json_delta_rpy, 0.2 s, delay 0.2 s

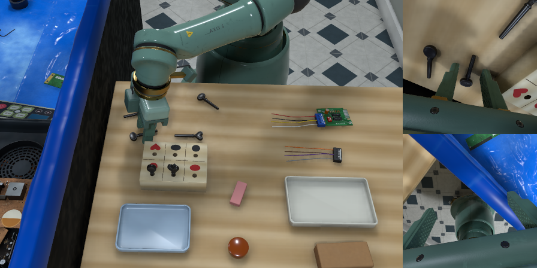R 520 -78 204, 0 0 -100, 0 -100 0, 110. L 702 141 16, 14 -11 -98, 59 81 0, 34. Camera 1094 542 721, -51 -34 -79, -57 82 2

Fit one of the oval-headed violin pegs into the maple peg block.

{"left": {"position": {"x": 0.9, "y": -0.3, "z": -0.3}, "rotation": {"roll": 0.0, "pitch": 0.0, "yaw": -0.5}, "grip": 0.28}}
